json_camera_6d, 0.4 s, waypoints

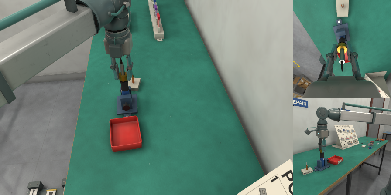R -74 -73 769, 5 73 68, 99 5 -12, 27. Camera 604, -5 -73 -68
{"arm": {"position": [-0.074, -0.073, 0.769], "rotation": [0.122, -0.680, 0.723, 0.991, 0.050, -0.121], "gripper": 0.027}}

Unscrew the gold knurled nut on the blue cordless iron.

{"arm": {"position": [-0.074, -0.073, 0.769], "rotation": [-0.776, -0.402, 0.487, 0.629, -0.550, 0.548], "gripper": 0.019}}
